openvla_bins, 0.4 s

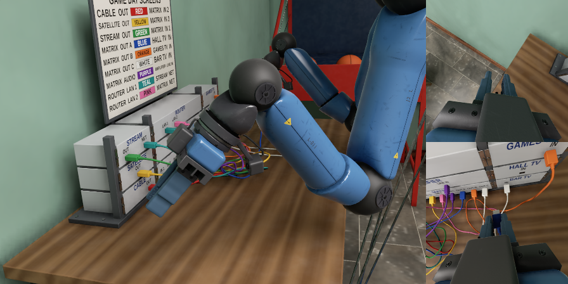R 98 -125 1380, -52 76 39, 26 -30 92, 19. L -82 88 639, -64 76 15, -12 -29 95, 24. Base. Camera 446, -6 -95 -30

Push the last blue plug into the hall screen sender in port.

104 115 182 129 135 130 0 128 128 128 128 128 128 65 128 128 128
